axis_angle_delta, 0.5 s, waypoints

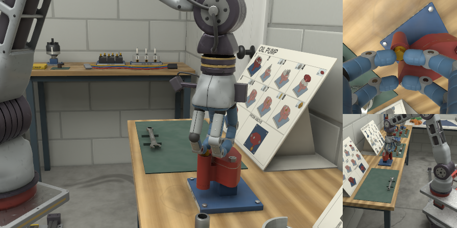R 369 -527 103, 1 0 -100, 100 -1 1, 7, tips 19 -11 132, 18 12 132, -18 10 131, -18 -10 131. Camera -215 -723 343, 87 42 -26, 44 -90 2

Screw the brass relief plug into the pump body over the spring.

position: -0.4 0.1 -0.1; rotation: 0.00 0.00 -1.00 16.7; gripper: 0.0; thumb: 0.0 0.3 -0.3; index: 0.0 -0.7 -0.4; middle: 0.0 -0.7 -0.3; ring: 0.0 0.7 -0.3
